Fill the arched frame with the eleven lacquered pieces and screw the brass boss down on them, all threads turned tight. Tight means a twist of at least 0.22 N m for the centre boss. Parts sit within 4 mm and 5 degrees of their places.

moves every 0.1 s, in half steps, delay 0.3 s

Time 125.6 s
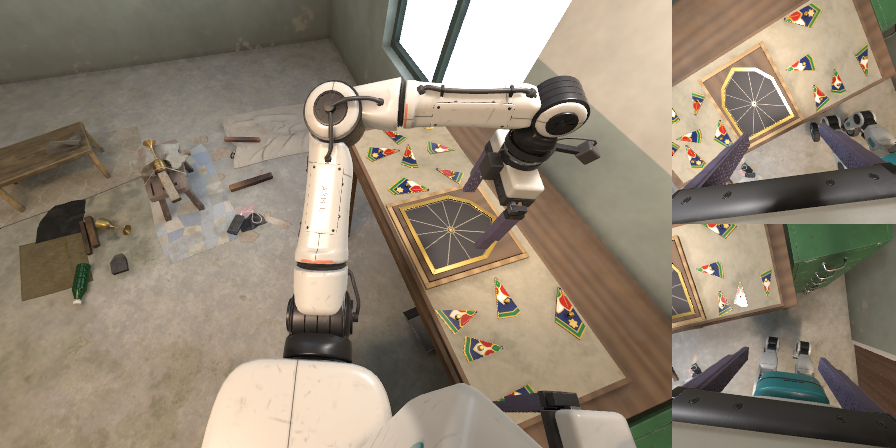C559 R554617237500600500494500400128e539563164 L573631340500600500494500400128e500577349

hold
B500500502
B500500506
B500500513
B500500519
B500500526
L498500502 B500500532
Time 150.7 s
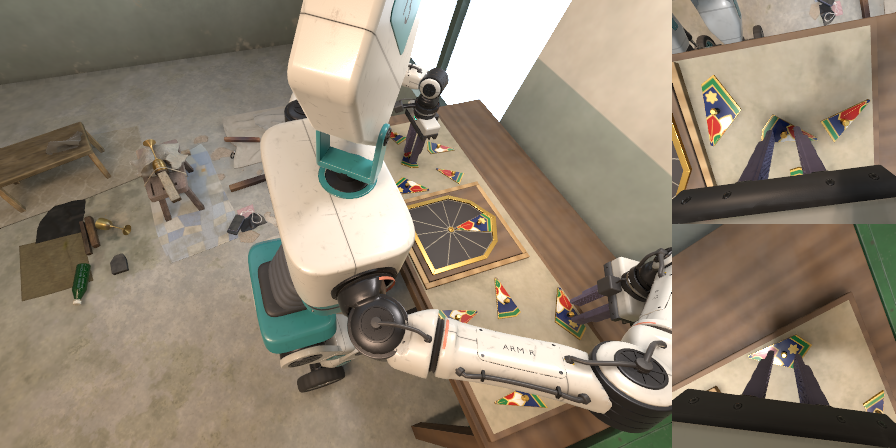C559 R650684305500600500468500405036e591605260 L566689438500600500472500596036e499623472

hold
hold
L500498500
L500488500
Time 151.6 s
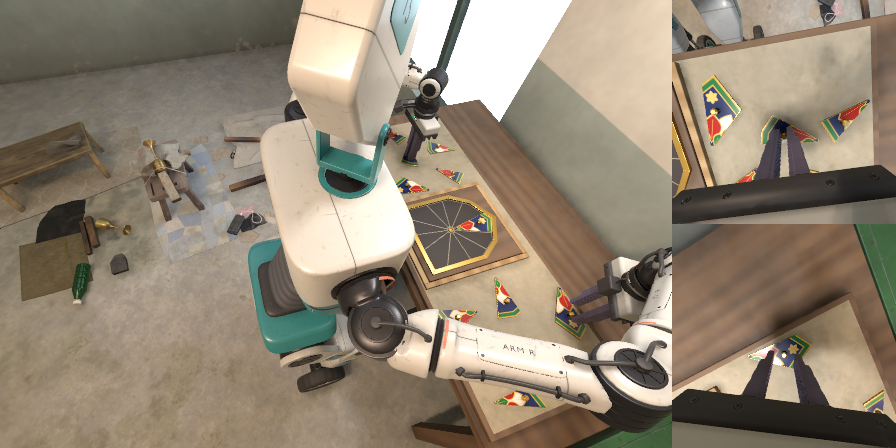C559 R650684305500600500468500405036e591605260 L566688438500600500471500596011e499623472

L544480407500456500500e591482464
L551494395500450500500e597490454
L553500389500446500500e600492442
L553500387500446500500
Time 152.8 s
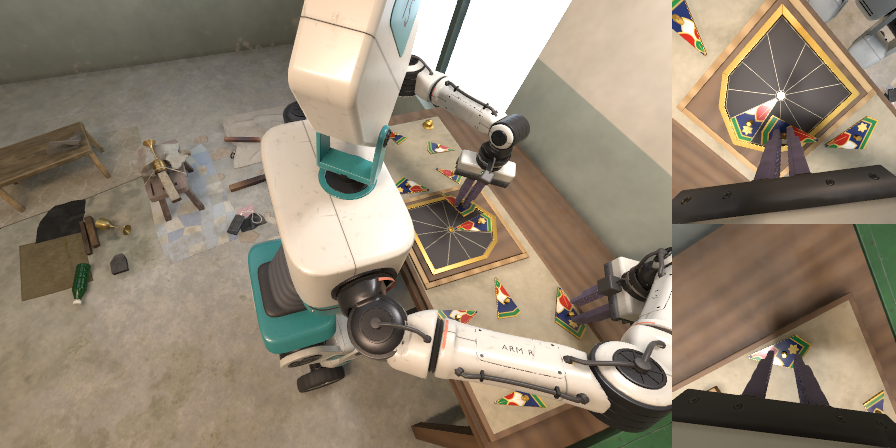C559 R650684305500600500468500405036e591605260 L595678379499600501404499528011e549617437

L516520473498486498500
L507522490498494498500
L502520498
L500514500
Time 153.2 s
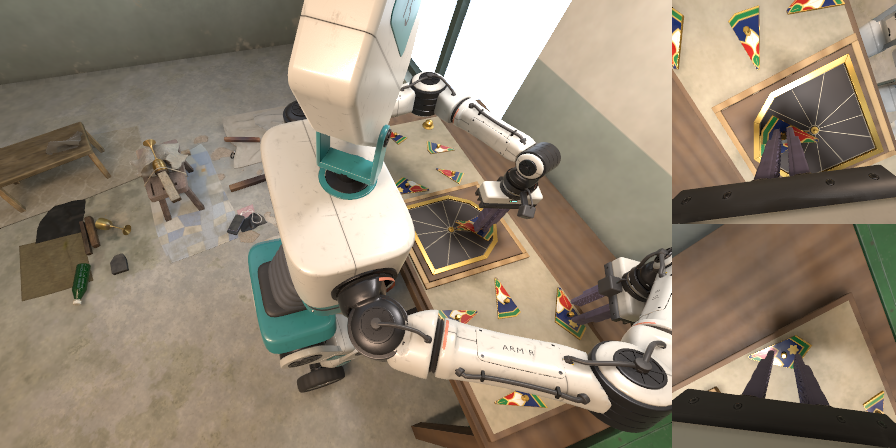C559 R650684305500600500468500405036e591605260 L603680361499600501400499499011e557617419

L500506500
hold
hold
R500506500 L500502502
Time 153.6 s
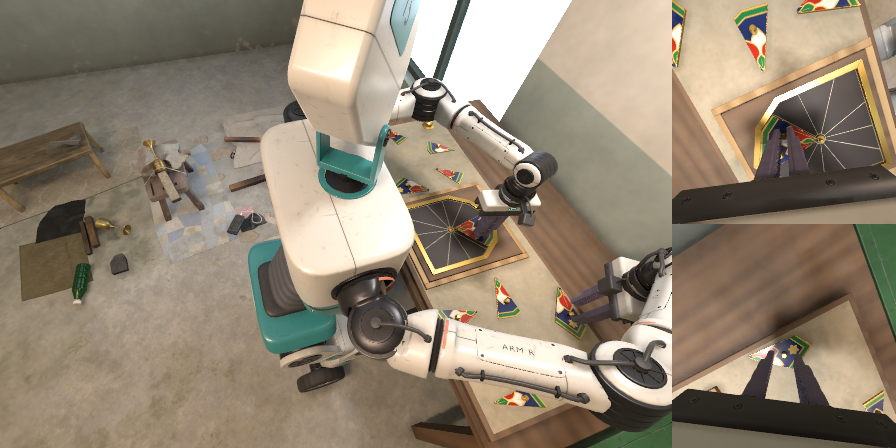C559 R650684305500600500468500405036e591605260 L604684360500600500400500497011e557620419

R500514500 L500506502
R500522500 L500510502
R500526500 L500512500502498500500
R500522500 L504510502
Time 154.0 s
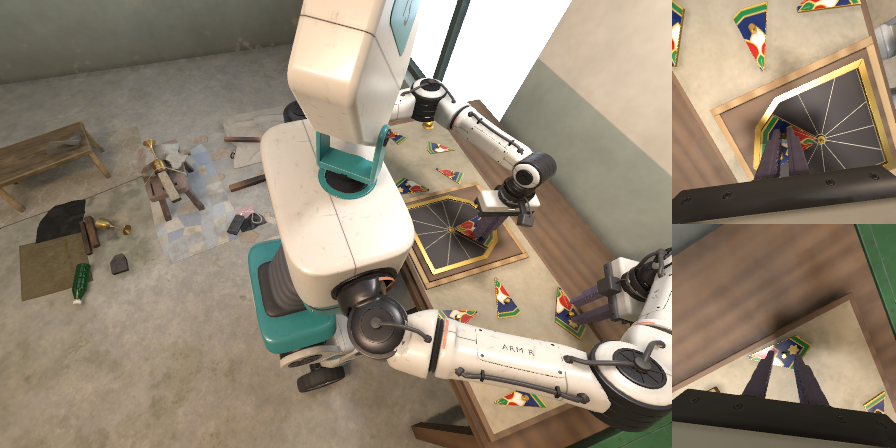C559 R650685305500600500468500405036e591606260 L604685360500600500400500497011e557620419

R498516500500498500464 L506506502500500500510
R500508500
hold
hold
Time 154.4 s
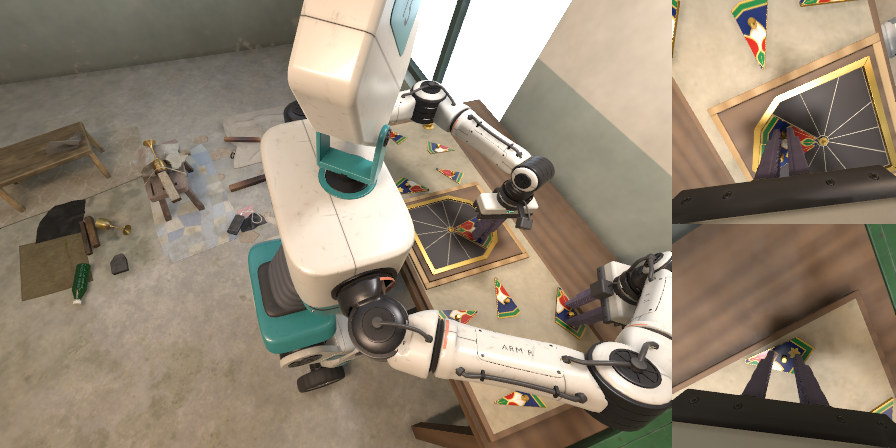C559 R650690305500600500468500405036e592608260 L605687360500600501400500496011e557621418

R500500500
hold
hold
hold
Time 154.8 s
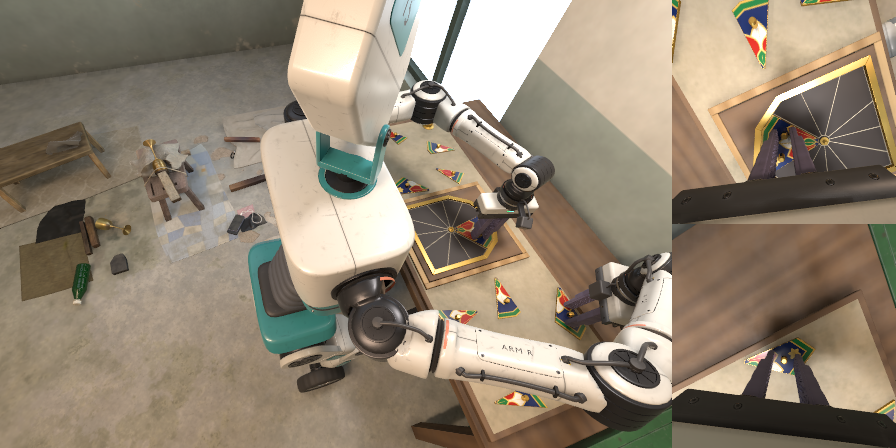C559 R650690305500600500468500405030e592608260 L605687360500600500400500496021e557621418

R500498500
R500488500 L500494500
R498476502500502500500 L500484502
R490462505 L494474506e497482508
R477454513500504500500 L487468513e495476516
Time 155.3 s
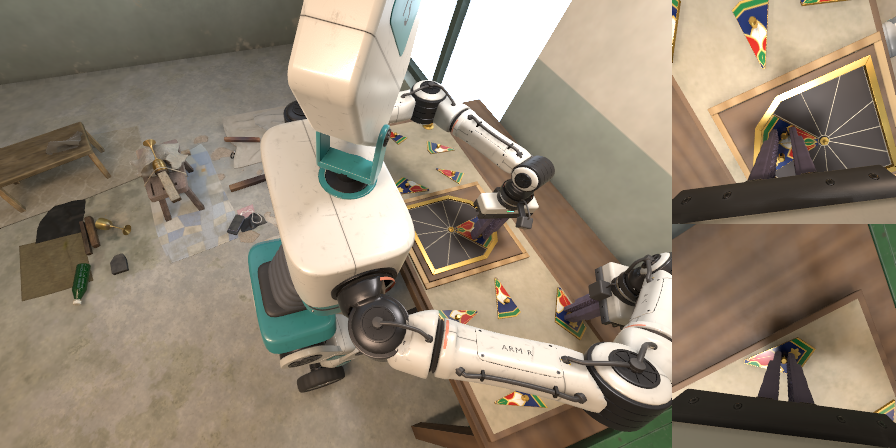C559 R650690305500600500468500405012e592608260 L605687360500600500400500496021e557621418

R454456527500510500500 L472470528
R431466542500514500500 L457476543500502500515
R412476553500516500500e487468487 L446484555
R398492560500520502500e488470495 L440494562500502502500
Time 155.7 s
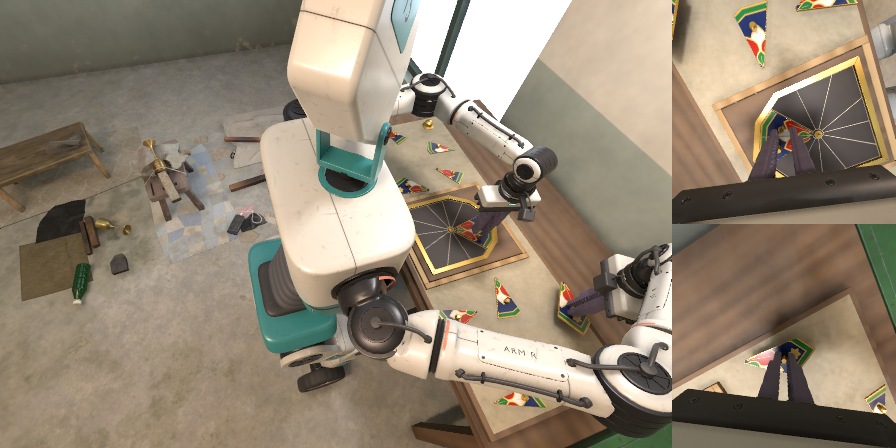C559 R647682307500600500465500406012e591604259 L603681362501600500400501496021e557618420

R392500563500522502500e492474503 L436500566500502502500
R392500563500520502500e495476512 L436502566
R392498563502520502500e499476522 L434500566500502502500
R392498563502522502500e500476532 L434500568
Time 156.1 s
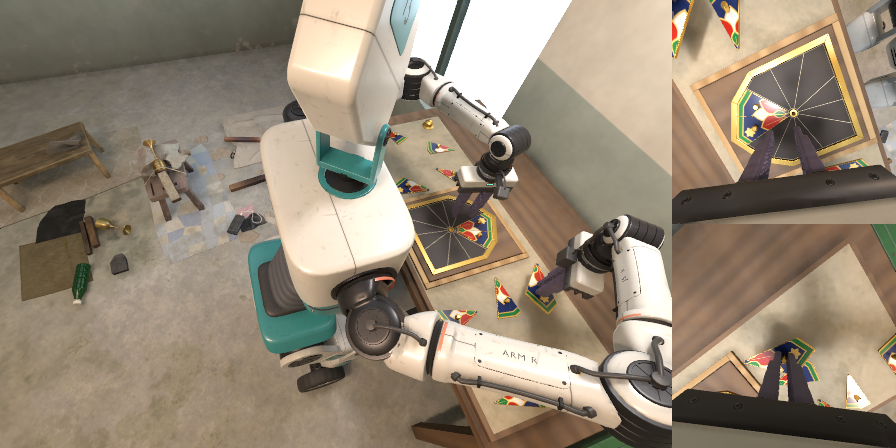C559 R626678319501600499453500412012e588598256 L591679375501600500400501497036e550617435

R392498565502522502500e501474542 L436502568
R394498565500520502500e503474552 L436502566500502502500
R398500562500520502500e500472560 L438500562
R404502556502518502500 L442502558502502502500
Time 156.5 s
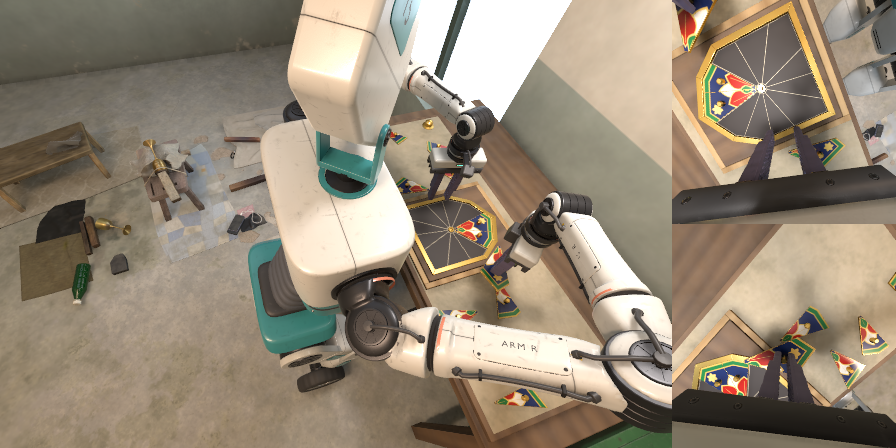C559 R602678333501600500439500421012e587592261 L576679390501600500400501498036e537618452

R425506543502514502500 L455506547
R448514531500512500500 L468512532
R471520518 L483516517
R490522507 L494518508
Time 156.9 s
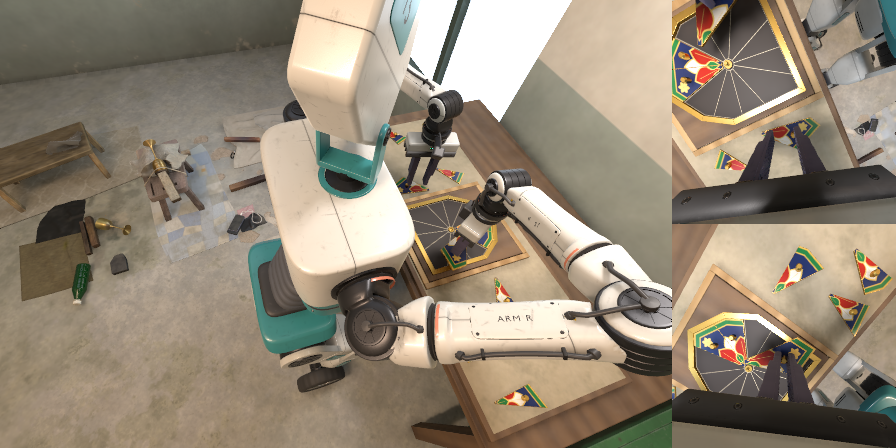C559 R580679345500600500428500430012e587586274 L563679403501600500400501500036e521618464

R498520502502500502500 L500516502
R500514500 L500512500
R500506500 L500506500
hold
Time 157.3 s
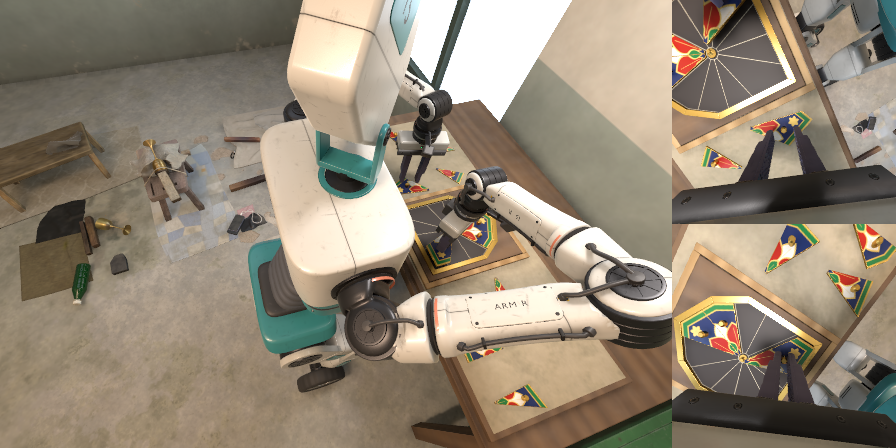C559 R575683349500600500426500433012e587586281 L559683406500600500400500500036e515620467

hold
R500502500 L500506498
R500504500 L500514500
R500508500 L500522500
R500512500 L500526500498500500500
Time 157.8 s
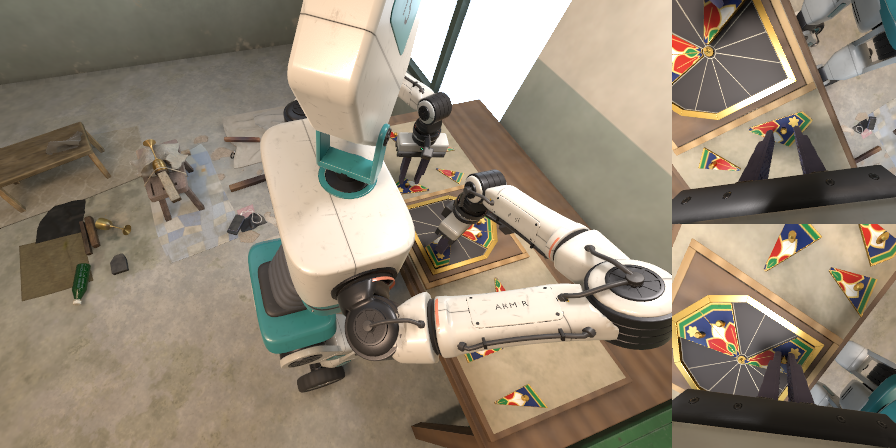C559 R575685349500600500426500433012e588587281 L559684406500600500400500500036e515621467

R500510498 L500522500
R498506496500500500510 L500516500500500500464
hold
R498502498 L500502500
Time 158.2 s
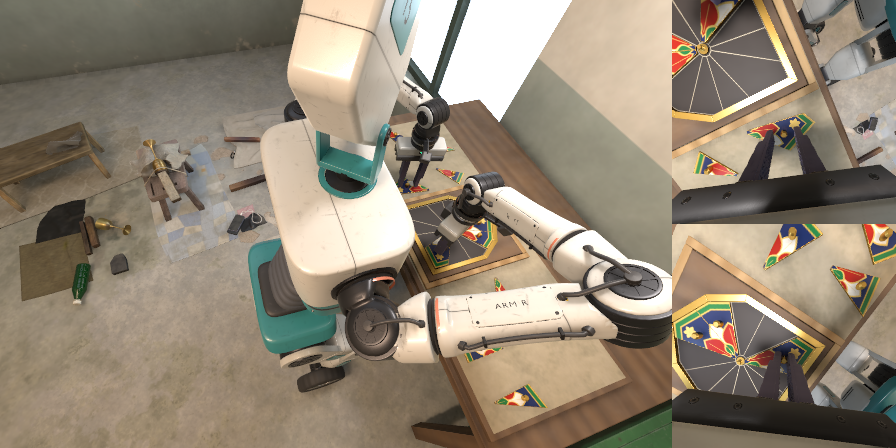C559 R575687349500600500426500433012e588588281 L559688406500600500400500500036e515623467

hold
hold
hold
R500498500 L500498500
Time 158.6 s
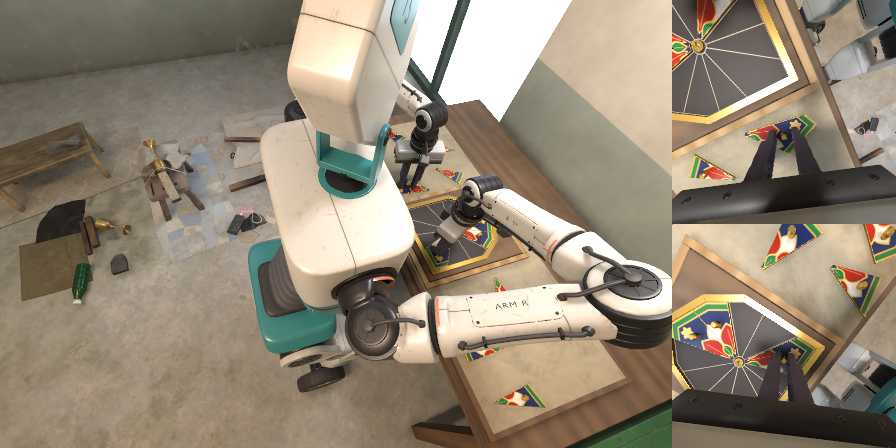C559 R575687348500600500426500433012e588588281 L559690406500600500400500500017e515624467

R500492500 L500490500
R500484498 L500478498
R501474490 L503462492500504500500e508478499
R502468476500502500500 L507452482500508500500
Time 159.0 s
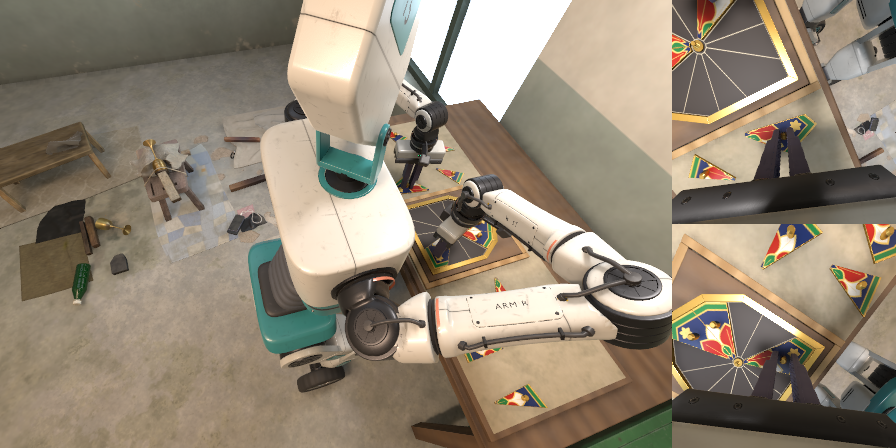C559 R575687348500600500426500433022e588588281 L559690406500600500400500500012e515624467

R503470448500504500500 L512456467500514500500
R507476420500506500514 L517466449500522500500
R509486396500510500500e469496392 L522480433500530500500
R507496384498510500500 L525492423500534500500e571492448
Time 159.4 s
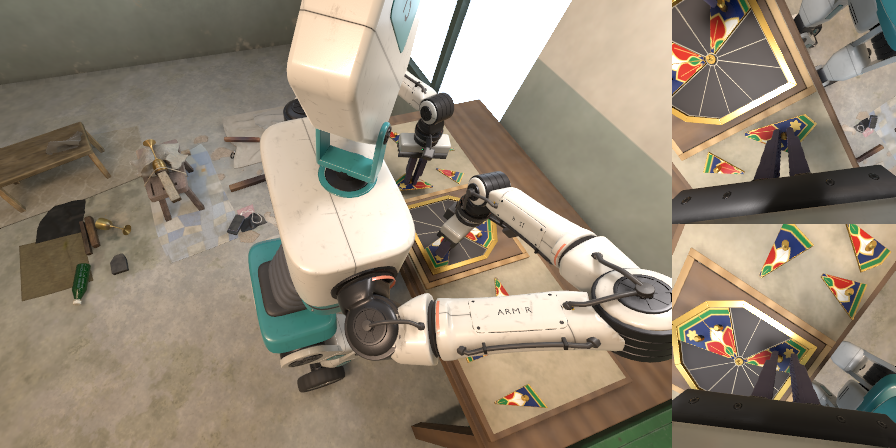C559 R575681342500600500425500434022e586585273 L561681402500600500400500506012e519619465

R507500384498510500500 L525498423500532500500e565490448
R509502390498508500500 L525500429500530498500
R506506412498506502500 L520508443500524498500
R504512440498506500500e470540438 L515514461498518498500
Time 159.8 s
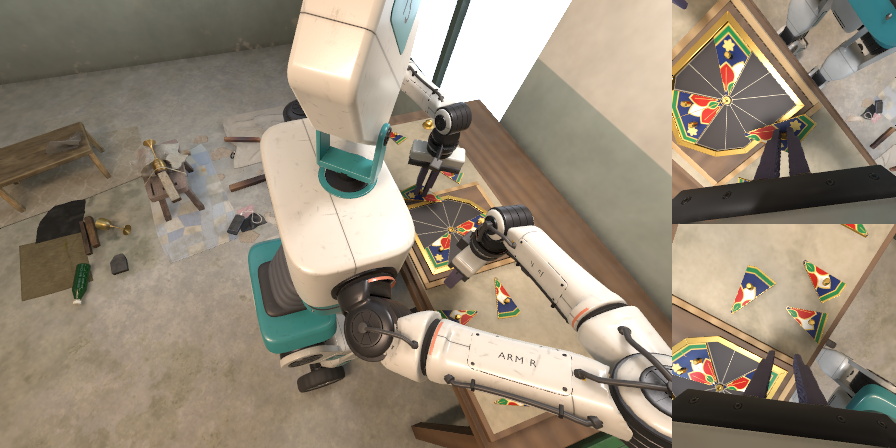C559 R577679321500600501421501439036e581585253 L565678389499600500404499527012e531618457

R502518468e490534469 L507520480498510500500
R501520486e503524490 L503522492
R500516496 L500520496
R500512498 L500514500
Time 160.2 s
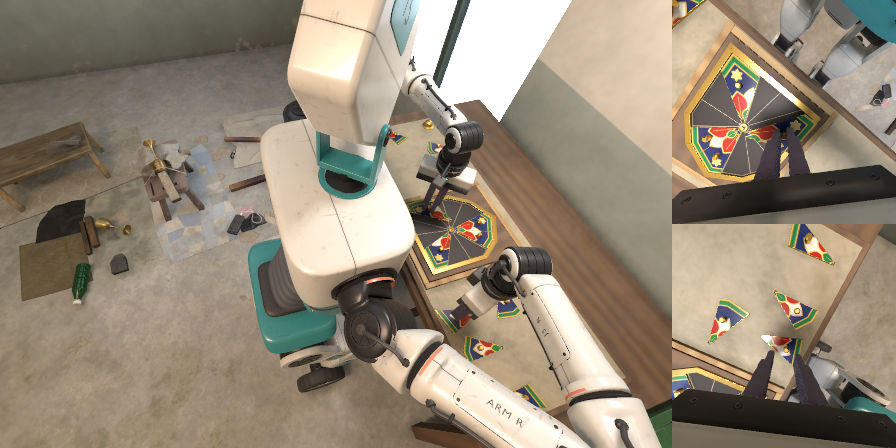C559 R578681304500600501418501443036e572594232 L569681378500600500410500543012e541618448

L500506500
hold
hold
R500506500 L500500502500502500500
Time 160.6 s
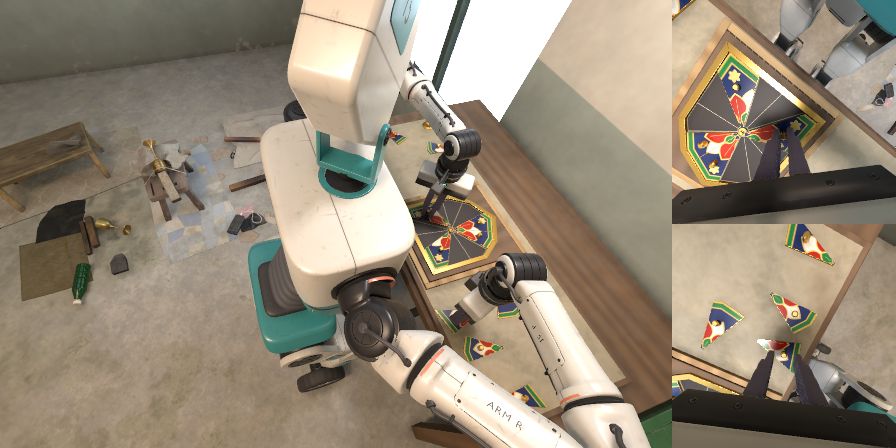C559 R578684303500600500418500443036e572598231 L570685377500600500410500543012e542620447

R500514500 L500502502
R500522500e508518501 L500508500
R500524500500500502500e510528499 L500512500
R500522500 L498510502
R500516500500500500464 L496506502500500498510
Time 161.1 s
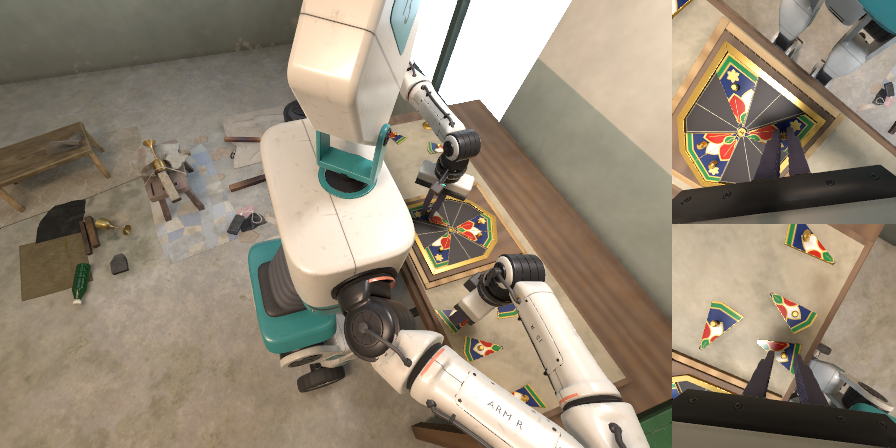C559 R578685303500600500418500443036e573598231 L570685377500600500410500544012e542621447

R500508500 L496502502
hold
hold
hold
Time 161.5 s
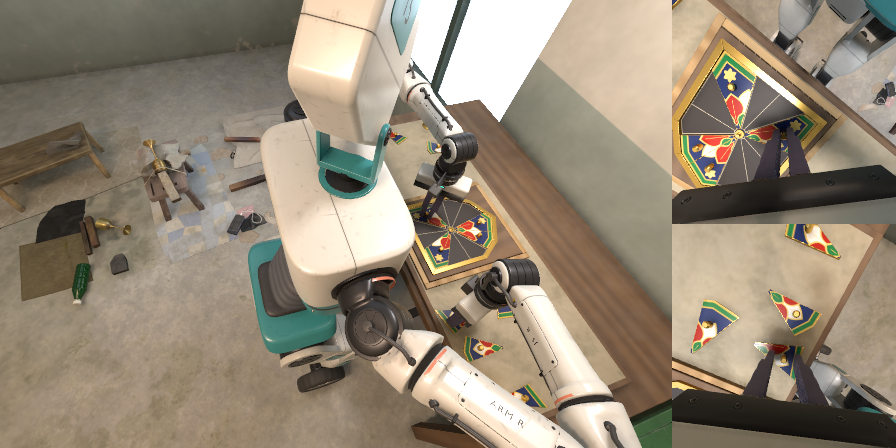C559 R578690303499600500418499443036e574602231 L569687377501600500410501544012e542622447

hold
R500498500
R500490500 L500492500
R500476502 L502484502
R501462510500494500500 L505474508
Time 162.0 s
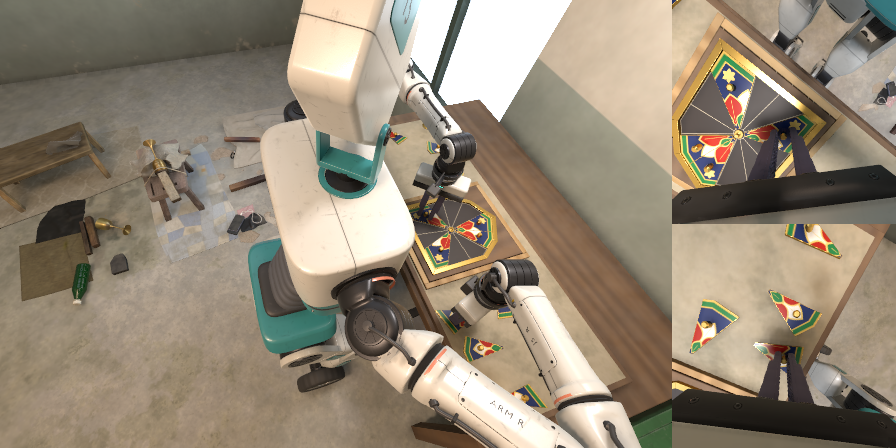C559 R578690303499600500418499443011e574602231 L569687377501600500410501544022e541622448

R505454520500484500500 L513470517
R509458541500466500500 L528472538
R512466561500450500500 L542476557500498500514
R517480579500436500500e543472581 L553486574
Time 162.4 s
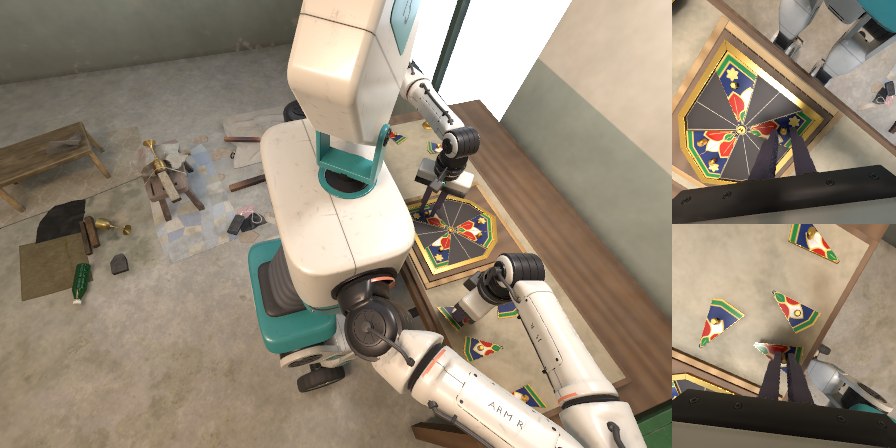C559 R578684305500600500420500440011e574601231 L570683379501600500410501544022e541620448

R518492591500426500500e546480591 L559496584500498502500
R520498595502422500500e542490595 L562500588502496500500
R520500595502422500500 L564500588
R518500591502426498500 L563500584500498498500
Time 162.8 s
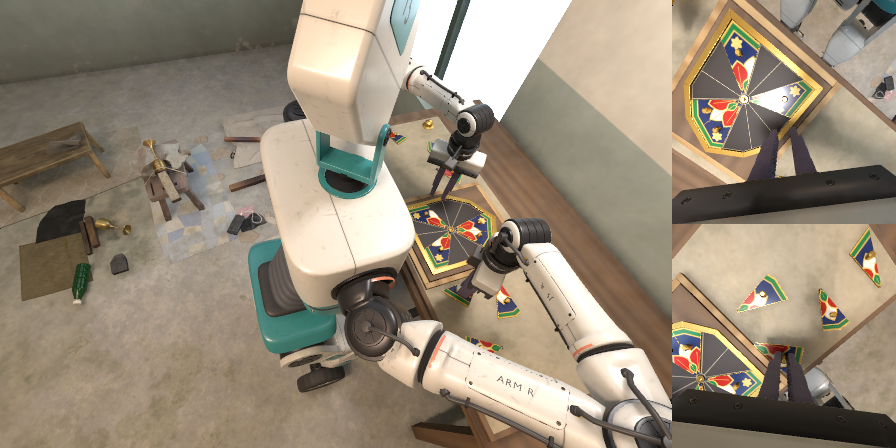C559 R581678319500600499451499413011e581594244 L580679392500600500410500543022e536618453

R517502585502430498500 L557502578500498500500
R516508567502444500500 L544506563
R511516545502462500500 L531512542502498498500e502498498
R506520524502478498500 L519516521
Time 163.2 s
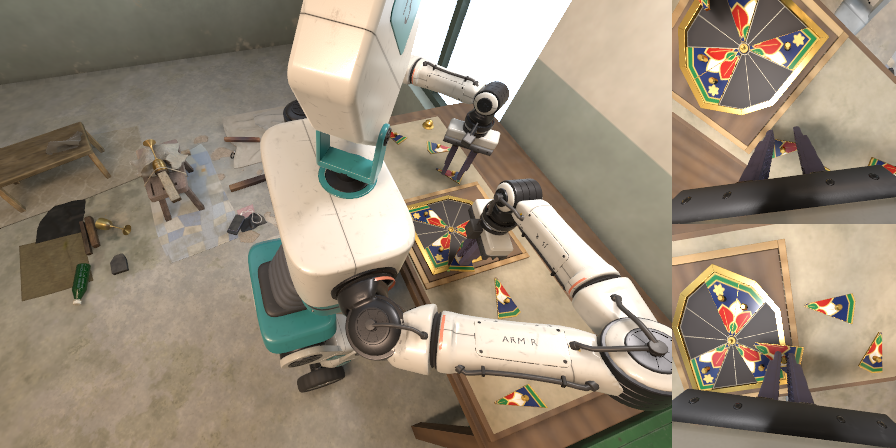C559 R585678340500600499507499400011e589594265 L593679412500600499409500541036e533619456

R503522510 L509516509
R502520502500498500500 L502516502
R500516500 L500512500
hold
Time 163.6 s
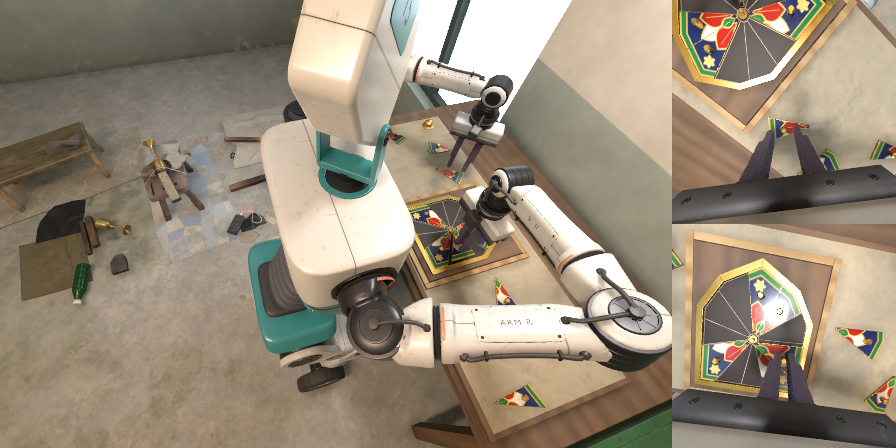C559 R587682349500600500533500406011e592598276 L599682420500600500408500540036e533619455

hold
hold
R500502500 L500508498
R500506500500502500500 L500514498
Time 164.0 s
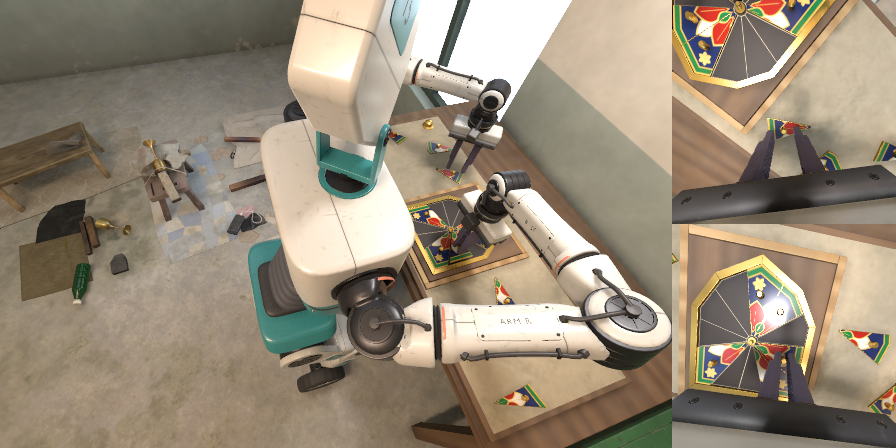C559 R587685349500600500533500406011e592600276 L599684420500600500408500540036e533621456

R500510500 L500522500498500500500
R500512498e500498500 L500526500
R496510496 L502522500
R494506496500500500510 L500516500500500500464
R496502496
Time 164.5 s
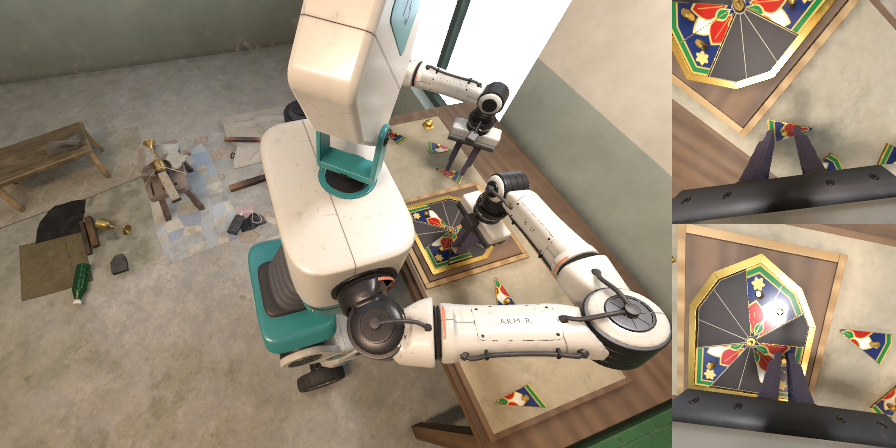C559 R587686349500600500532500405011e593600277 L599687420500600500408500540036e533622456

L500502500
hold
hold
hold
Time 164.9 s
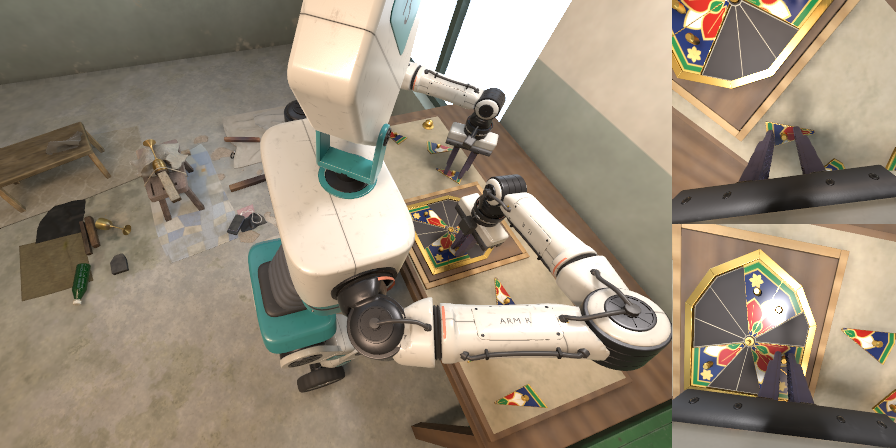C559 R586687348500600500532500405011e593600276 L599690420500600499408500540036e533624456

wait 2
L500498500
R500492500 L500488500
R500484498 L500476500500498500500
R503474488 L496464496500490500500
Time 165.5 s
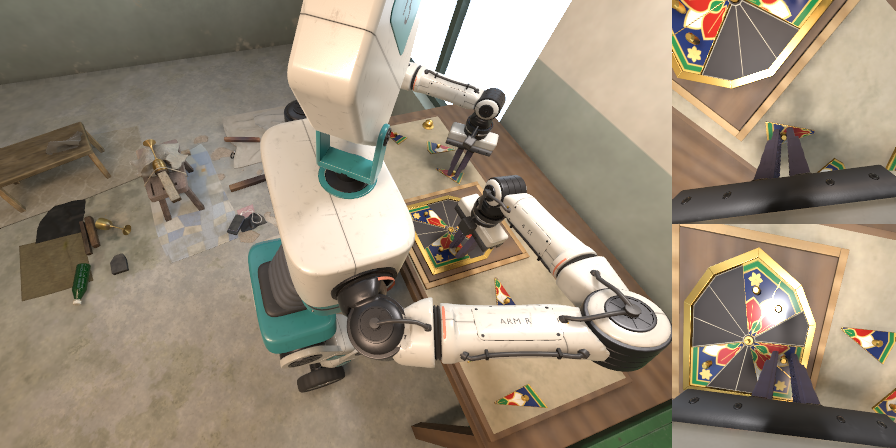C559 R586688348500600500532500405021e593600276 L599690420500600499408500540011e533624456

R506468474 L495456488500480500500
R511468447500502500500 L489456477502460500500
R517474419500506500515 L482466463500438500500e506480494
R523486393500506500500 L479480453500420502500e504482494
